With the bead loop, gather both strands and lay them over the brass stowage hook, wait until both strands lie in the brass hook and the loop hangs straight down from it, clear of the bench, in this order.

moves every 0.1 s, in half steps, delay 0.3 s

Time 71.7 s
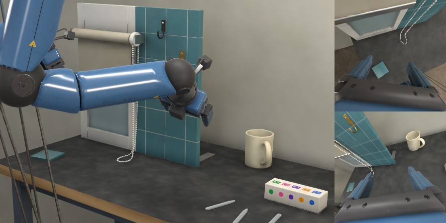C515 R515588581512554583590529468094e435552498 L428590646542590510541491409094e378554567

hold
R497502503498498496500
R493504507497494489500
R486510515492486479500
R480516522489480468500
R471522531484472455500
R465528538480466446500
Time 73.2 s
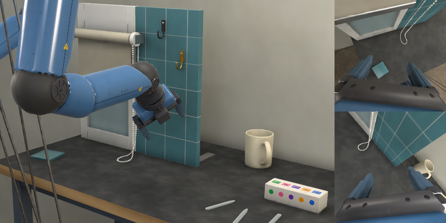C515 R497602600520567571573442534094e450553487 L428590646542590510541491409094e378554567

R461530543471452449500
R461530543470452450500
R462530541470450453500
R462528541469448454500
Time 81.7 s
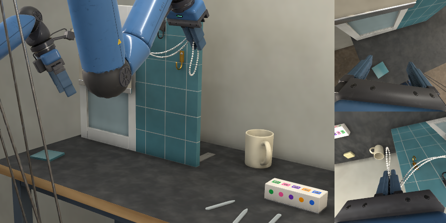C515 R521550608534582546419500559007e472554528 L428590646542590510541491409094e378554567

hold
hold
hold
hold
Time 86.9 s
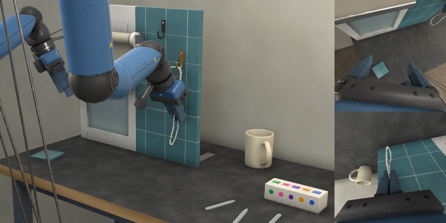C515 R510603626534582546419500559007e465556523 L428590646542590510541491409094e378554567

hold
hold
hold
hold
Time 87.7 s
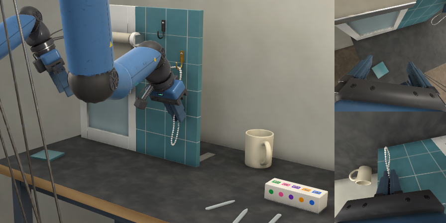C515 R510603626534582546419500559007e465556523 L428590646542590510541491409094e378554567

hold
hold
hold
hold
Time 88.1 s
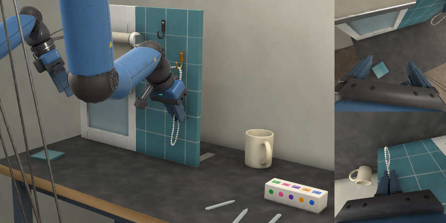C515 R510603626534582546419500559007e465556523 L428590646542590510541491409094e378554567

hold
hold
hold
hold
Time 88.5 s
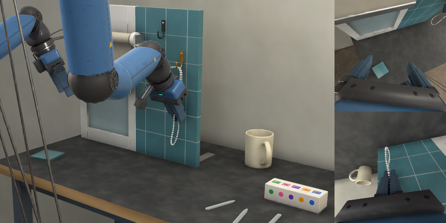C515 R510603626534582546419500559007e465556523 L428590646542590510541491409094e378554567

hold
hold
hold
hold
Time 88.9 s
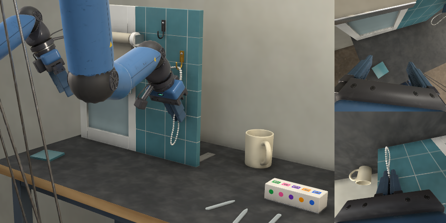C515 R510603626534582546419500559007e465556523 L428590646542590510541491409094e378554567

hold
hold
R500500500500500500540
R500500500500500500540
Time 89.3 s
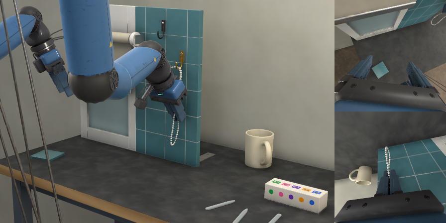C515 R510603626534582546419500559007e465556523 L428590646542590510541491409094e378554567

R500500500500500500540
R500498500500500500540
R500498500500500500540
R500500500500500500540
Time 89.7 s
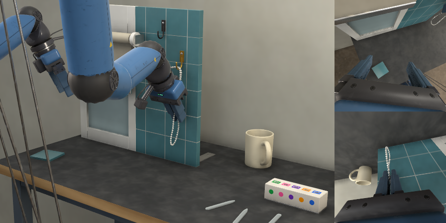C515 R510603626534582546419500559024e465556523 L428590646542590510541491409094e378554567

R500500500500500500540
R500500500500500500527
hold
hold
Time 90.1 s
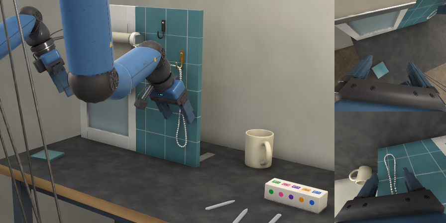C515 R510603626534582546419500559081e465556523 L428590646542590510541491409094e378554567

hold
hold
R498496496
R493494490
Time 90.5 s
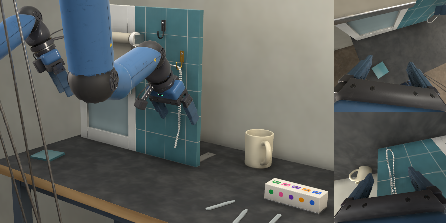C515 R510603626534582546419500559094e465556523 L428590646542590510541491409094e378554567

R484490479
R478482468
R472472463
R470462461501500499500
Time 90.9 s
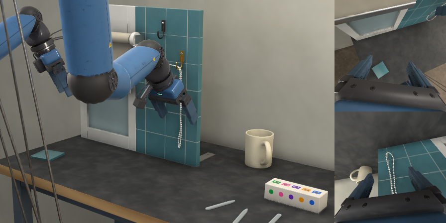C515 R508602624534582546419500559094e464556520 L428590646542590510541491409094e378554567

R472452463504500496500
R475440468505500494500
R476432470505500494500
R476428470507500495500
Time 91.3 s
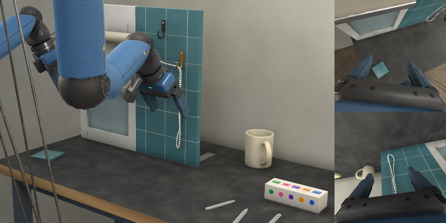C515 R502594615535581548419500559094e461557511 L428590646542590510541491409094e378554567

R478430471507502495500
R479432472506500497500
R482444478504500496500
R487462485503500497500
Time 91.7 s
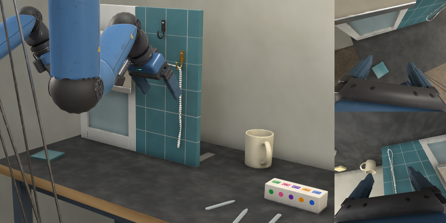C515 R496576608538576552420500559094e460556503 L428590646542590510541491409094e378554567

R494478492501500499500
hold
hold
hold
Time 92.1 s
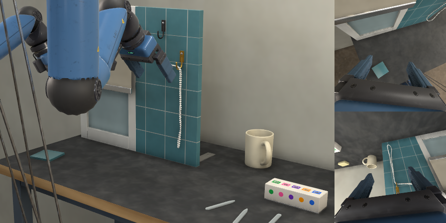C515 R494569605540575553419500559094e460556500 L428590646542590510541491409094e378554567

hold
hold
hold
hold
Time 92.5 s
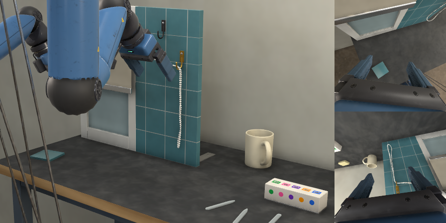C515 R494569605540575553419500559094e460556500 L428590646542590510541491409094e378554567

hold
hold
hold
hold
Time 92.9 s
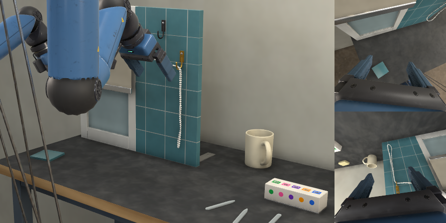C515 R494569605540575553420500559094e460556500 L428590646542590510541491409094e378554567

hold
hold
hold
hold
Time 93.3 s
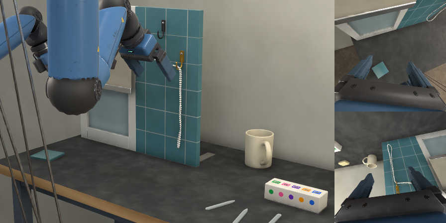C515 R494569605540575553419500559094e460556500 L428590646542590510541491409094e378554567

hold
hold
hold
hold
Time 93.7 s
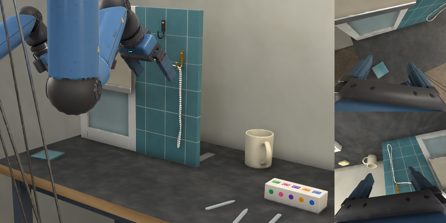C515 R494569605540575553419500559094e460556500 L428590646542590510541491409094e378554567

hold
hold
hold
hold
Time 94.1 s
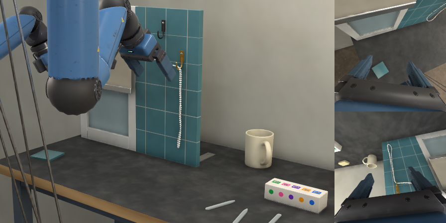C515 R494569605540575553419500559094e460556500 L428590646542590510541491409094e378554567

hold
hold
hold
hold
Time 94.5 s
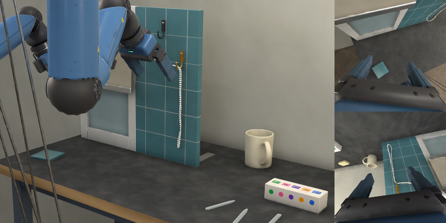C515 R494569605540575553419500559094e460556500 L428590646542590510541491409094e378554567

hold
hold
hold
hold
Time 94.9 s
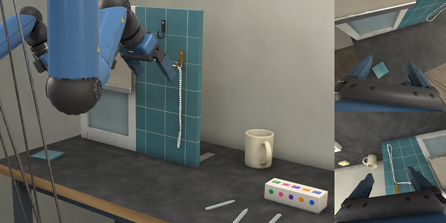C515 R494569605540575553419500559094e460556500 L428590646542590510541491409094e378554567

done
